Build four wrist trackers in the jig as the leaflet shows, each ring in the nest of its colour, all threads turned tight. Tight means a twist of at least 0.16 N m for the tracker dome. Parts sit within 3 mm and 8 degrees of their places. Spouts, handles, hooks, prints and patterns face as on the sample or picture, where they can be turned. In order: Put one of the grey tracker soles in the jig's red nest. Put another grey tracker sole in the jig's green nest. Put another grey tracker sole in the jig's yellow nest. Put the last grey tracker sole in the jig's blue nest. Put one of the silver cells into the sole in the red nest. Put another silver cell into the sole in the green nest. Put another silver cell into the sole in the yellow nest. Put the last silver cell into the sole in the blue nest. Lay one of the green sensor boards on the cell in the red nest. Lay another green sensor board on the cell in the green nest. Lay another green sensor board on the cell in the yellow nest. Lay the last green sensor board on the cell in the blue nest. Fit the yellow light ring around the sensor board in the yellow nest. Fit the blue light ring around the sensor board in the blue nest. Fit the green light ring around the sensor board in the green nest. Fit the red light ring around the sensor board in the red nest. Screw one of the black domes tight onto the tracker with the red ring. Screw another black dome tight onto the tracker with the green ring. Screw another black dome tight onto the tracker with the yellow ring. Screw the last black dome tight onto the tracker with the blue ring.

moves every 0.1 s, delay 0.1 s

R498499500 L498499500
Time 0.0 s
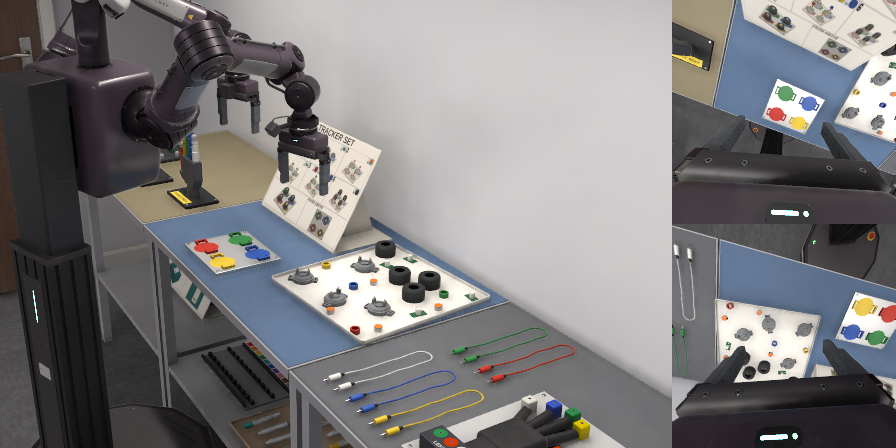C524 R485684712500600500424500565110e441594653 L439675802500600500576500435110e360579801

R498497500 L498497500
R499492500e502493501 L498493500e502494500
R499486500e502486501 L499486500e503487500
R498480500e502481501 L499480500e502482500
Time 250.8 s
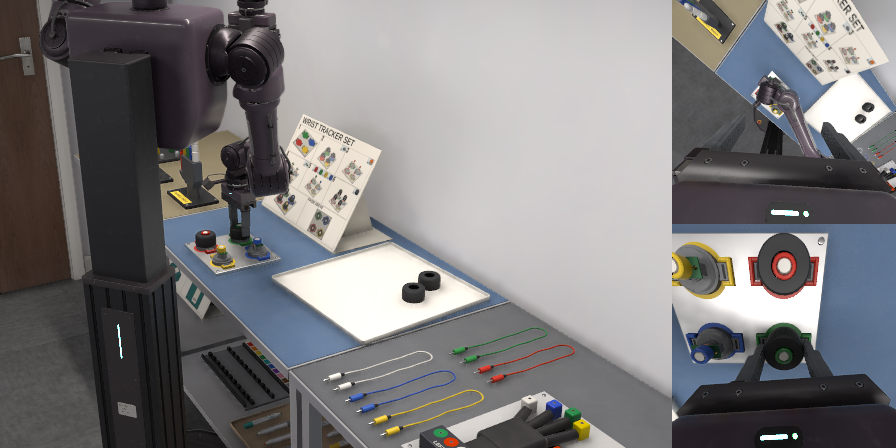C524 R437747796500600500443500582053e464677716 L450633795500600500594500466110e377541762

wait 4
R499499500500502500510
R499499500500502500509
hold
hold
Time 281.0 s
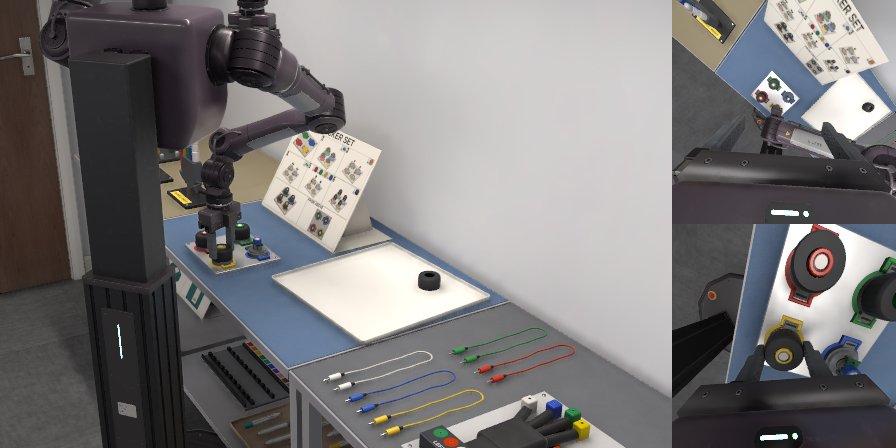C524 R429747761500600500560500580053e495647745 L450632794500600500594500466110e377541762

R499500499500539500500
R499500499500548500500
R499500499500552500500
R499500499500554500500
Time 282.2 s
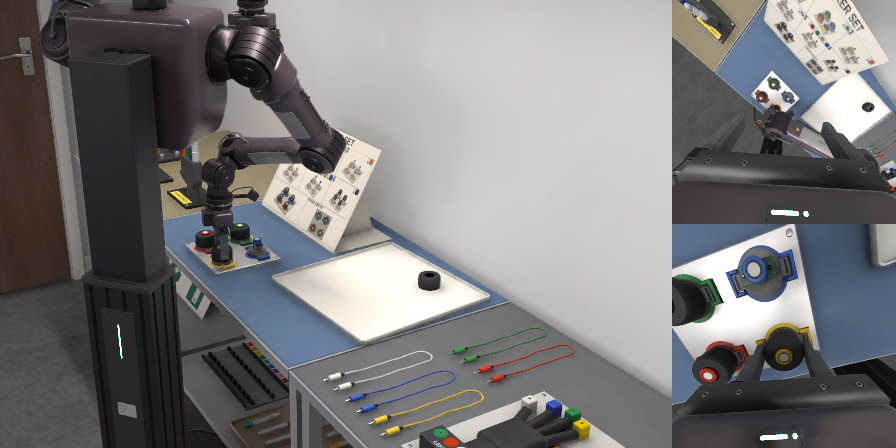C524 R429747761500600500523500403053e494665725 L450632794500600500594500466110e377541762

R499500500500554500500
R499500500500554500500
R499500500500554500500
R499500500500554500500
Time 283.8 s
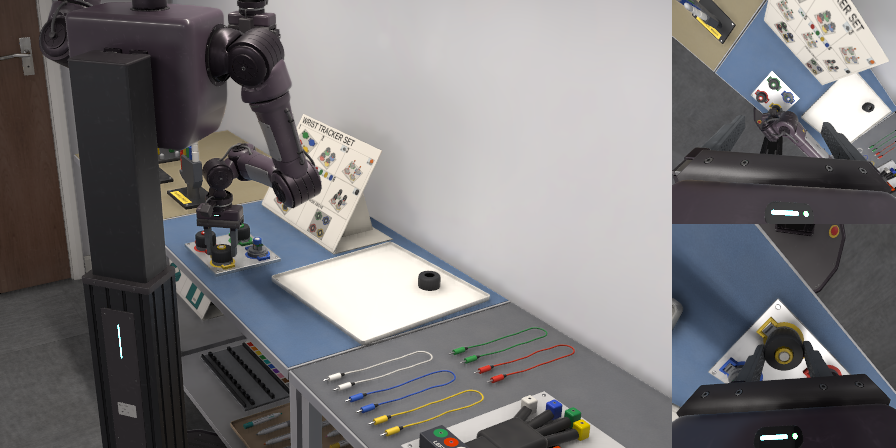C524 R429747761500600500401500515053e480677704 L450633795500600500594500466110e377541762

hold
R499499499
R499499499500501500500
hold
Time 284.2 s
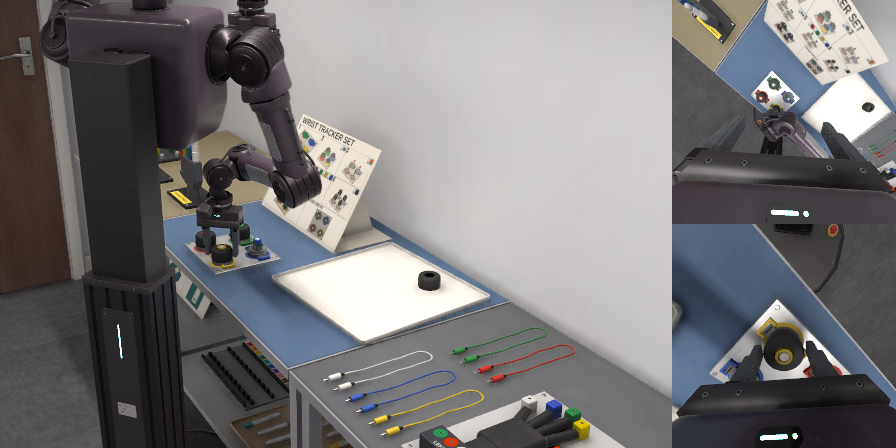C524 R429747761500600500401500517062e481677704 L450633794500600500594500466110e377541762

hold
R498491501500497500500e481506491
R496482502501493500500e451512468
R499480499500492500500e438510460
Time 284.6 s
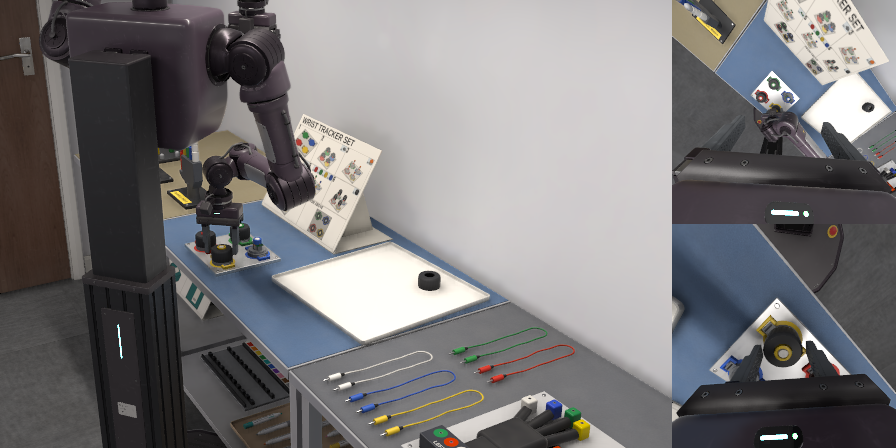C524 R429745762499600501401499514062e477678702 L450633795500600500594500466110e377541762

R502486496499495499500e457503472
Re487500485
R501499500e504500489
Re507500490
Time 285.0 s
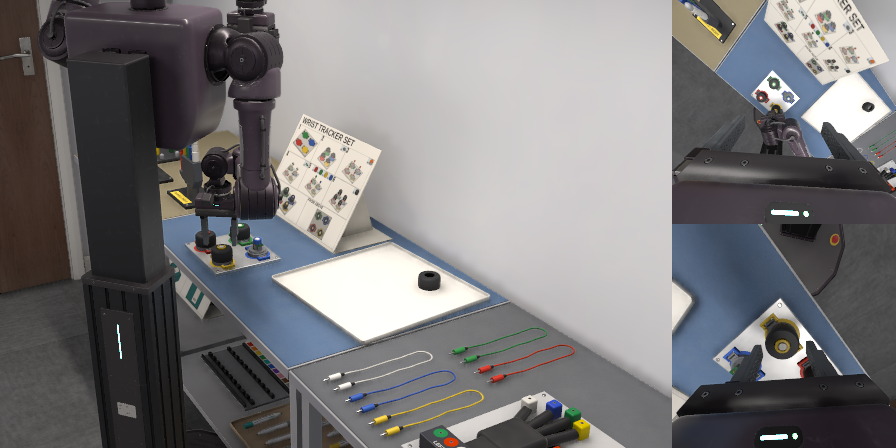C524 R429740761500600500400500508062e460681688 L450632794500600500594500467110e377541762

Re507499490
Re507499490
hold
Re506499492
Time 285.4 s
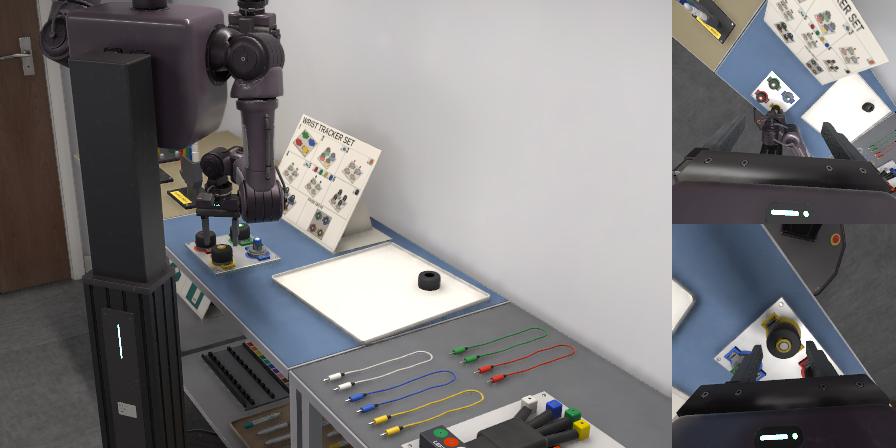C524 R429740761500600500400500508062e462680684 L450633794500600500594500466110e377541762

hold
Re506499493
R500499500
Re506499495
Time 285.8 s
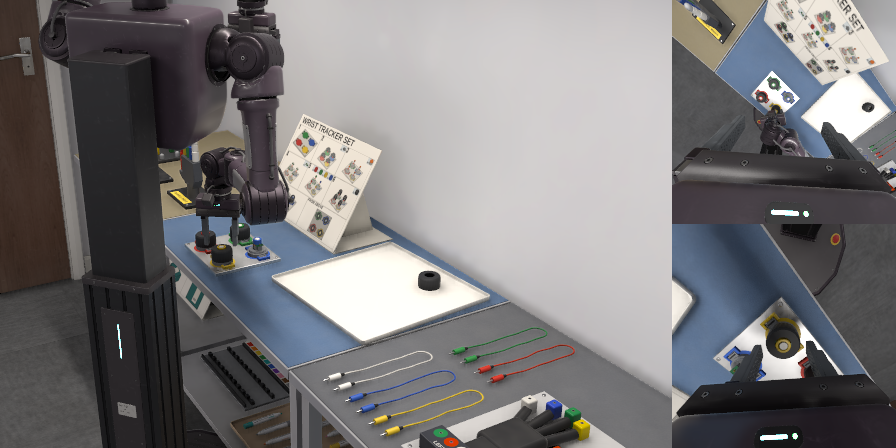C524 R429740761500600500400500508062e464680681 L450633795500600500594500467110e377541762

hold
hold
R503498500501499500503e504500498
R520493498501496500500e503498489
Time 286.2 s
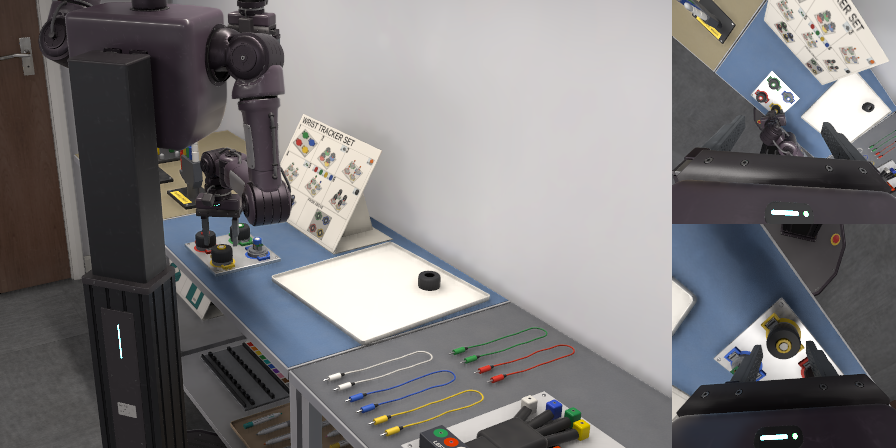C524 R429740761500600500400500508062e466679679 L450632794500600500594500466110e377541762

R538489495500493500500e497496481
R548491495500493500500e491495480
R551496495500495499500e486496484
R553499495500496499500e482497489
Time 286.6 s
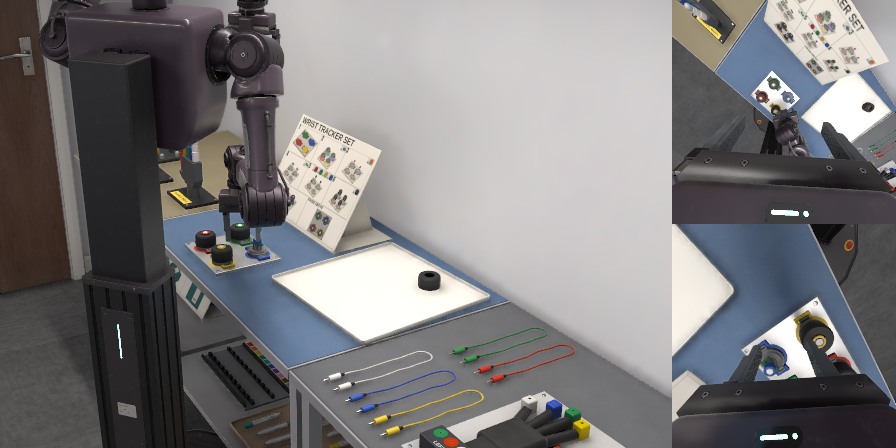C524 R446737759499600500400499499065e465678672 L450632794500600500594500466110e377541762

R552500495500496499500
R552500495500496499500
R552499495500496500500
R552499493500496500500
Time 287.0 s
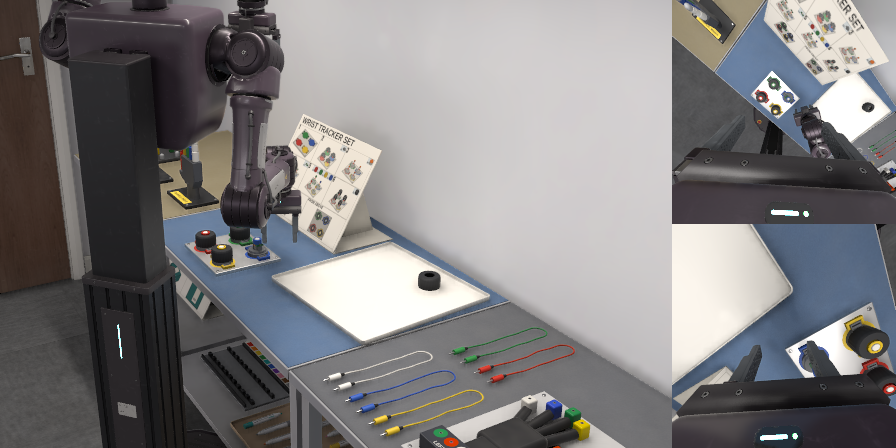C524 R470737757500600500400500493065e456677668 L450633794500600500594500467110e377541762

R551500491500496499500
R552500490500496499500
R552499489500496499500
R551498487500497499500
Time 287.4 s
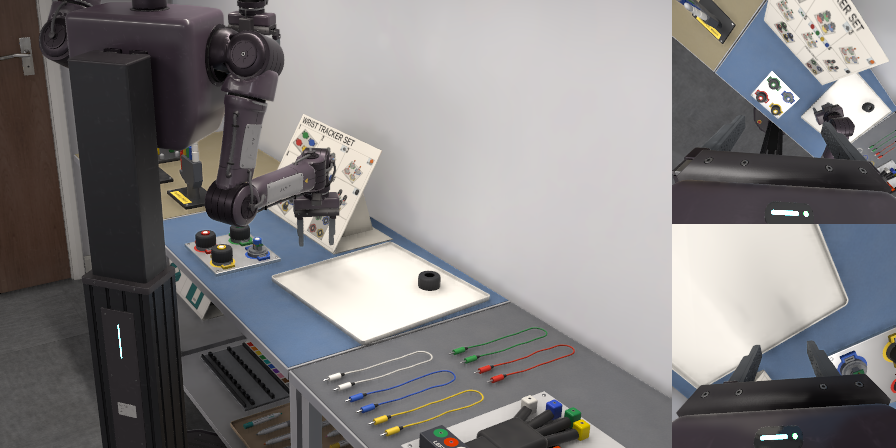C524 R493737753499600500401499486065e448678675 L450633794500600500594500466110e377541762

R551499486500497499500
R549499485500496499500
R550498484500496499500
R549499482500496499500
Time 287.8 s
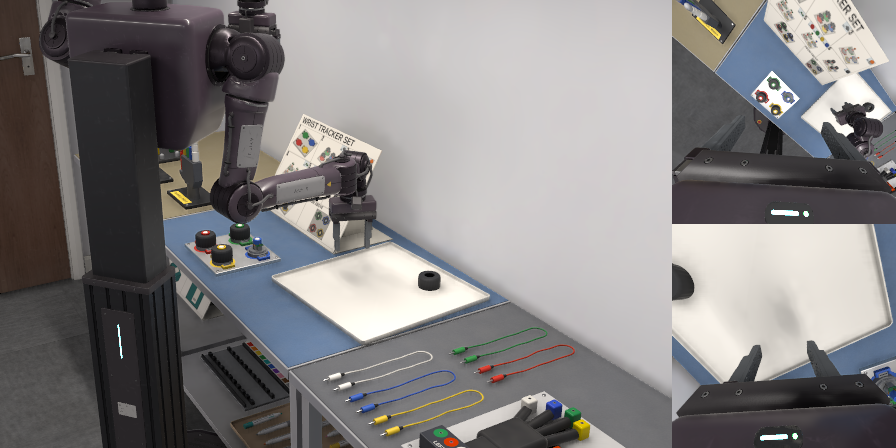C524 R515737747499600500402500481065e449680686 L450633794500600500594500466110e377541762

R549499481500496499500
R549498480500497499500
R549498480500497500500
R548499480500496500500
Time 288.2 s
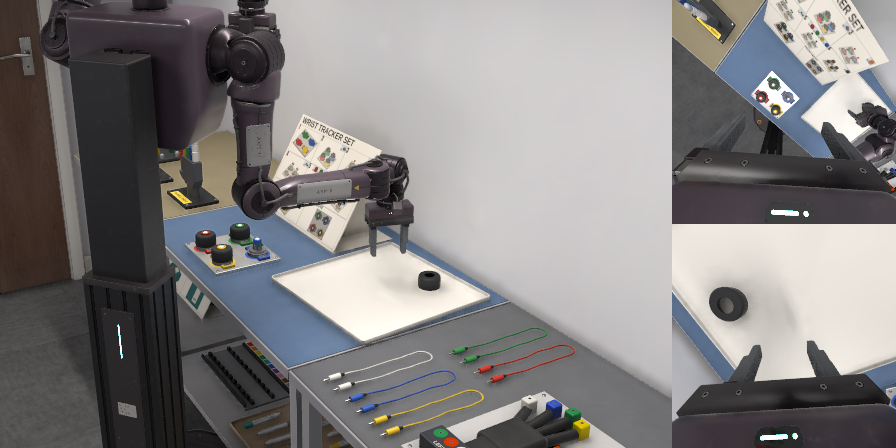C524 R537737739499600501403500475065e459681695 L450633794500600500594500466110e377541762

R546500481500496499500
R539503483499497499500
R530505486499498499500
R518506492500499499500
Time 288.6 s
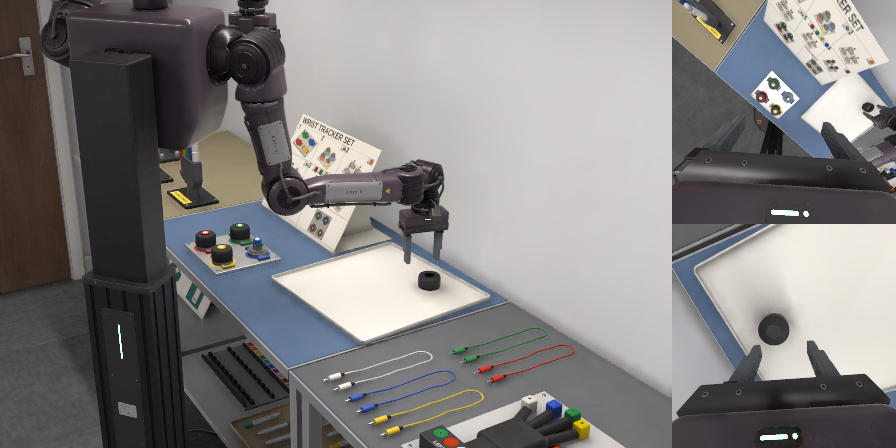C524 R556738732499600500405499470065e474680698 L451633794500600500594500466110e376541762

R507506496
R501504498
R499501499
hold
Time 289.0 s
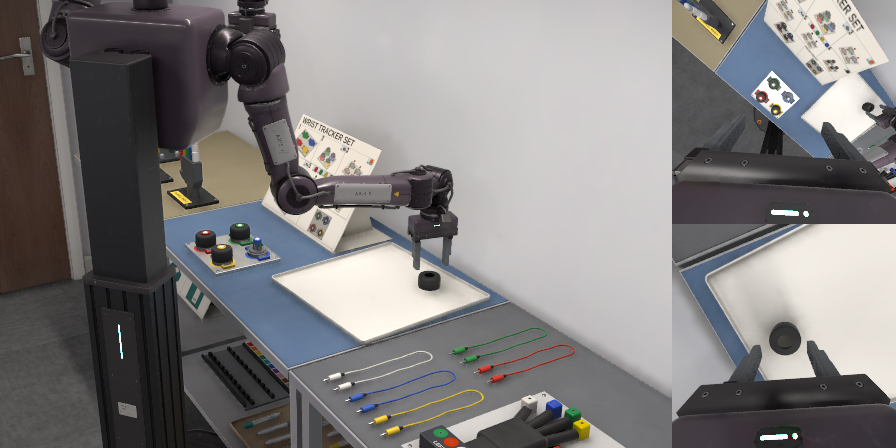C524 R560741730500600500405500469065e479679697 L450633794500600500594500466110e376541762

hold
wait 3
R498498500
hold
hold
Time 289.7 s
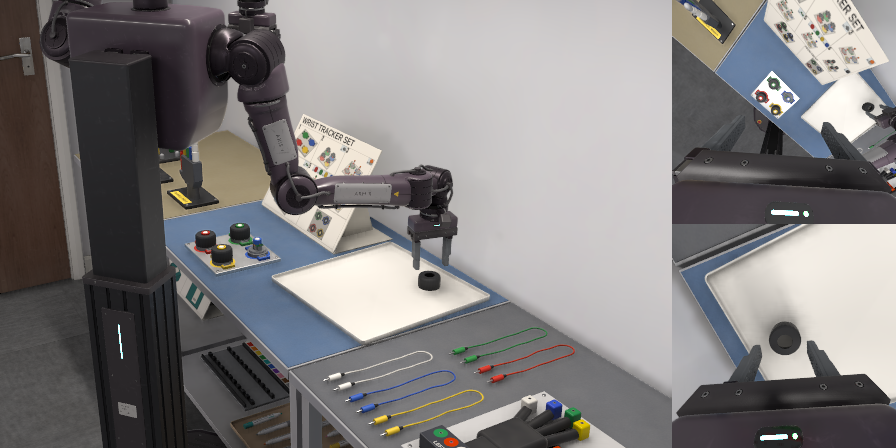C524 R560741730500600500405500470065e479679697 L450633794500600500594500466110e376541762

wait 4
R498500499500503500500
R498503499500508500500
R498509499500515500500
R498514499500519500500
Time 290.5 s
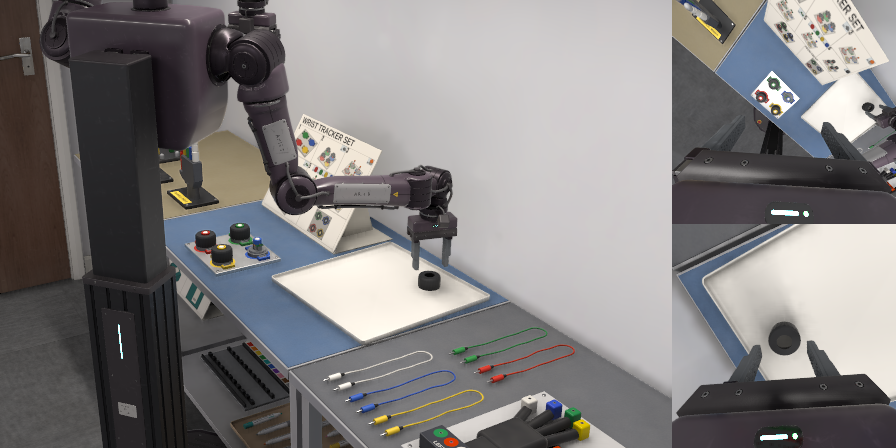C524 R560742730500600500403500475065e479679697 L450633794500600500594500466110e376541762

R498516499500513499500
R499515499
R499511499
R499506499500500500460
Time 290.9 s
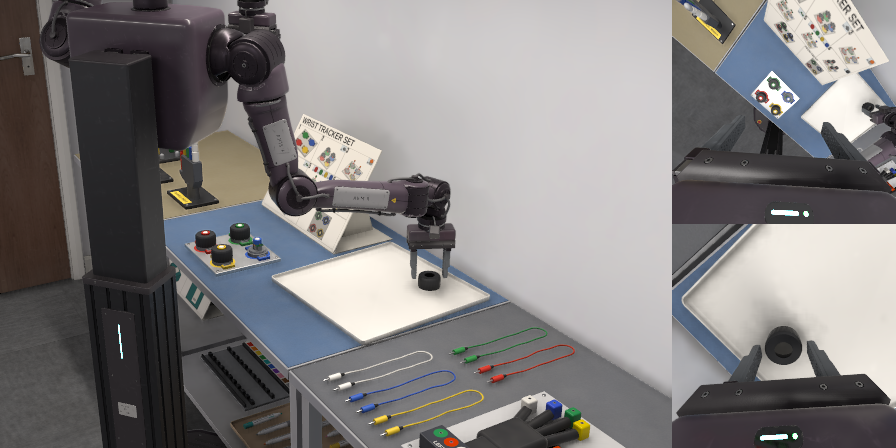C524 R560749730500600500400500493065e479679694 L450632794500600500594500466110e376541762

R499502499500500500460
R499499500501500500460
hold
hold
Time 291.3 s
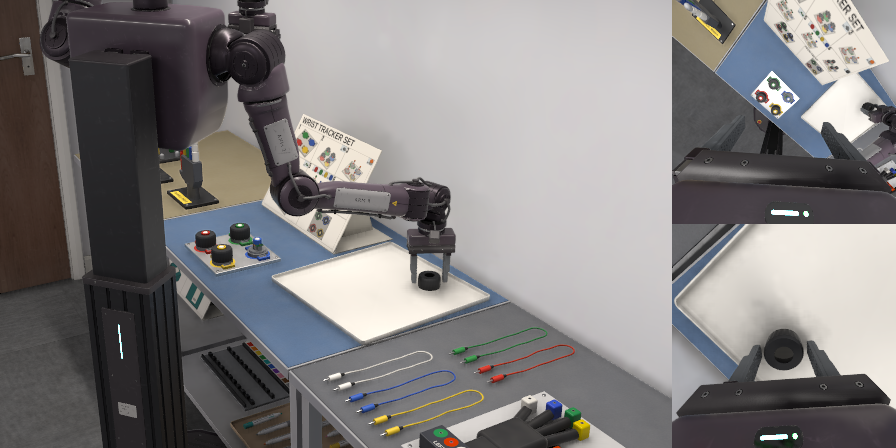C524 R560751730500600500400500493065e479679694 L450633794500600500594500466110e376541762

R499499499500500500460
R499499499500500500490
R499499499500500500490
R499499500500500500490
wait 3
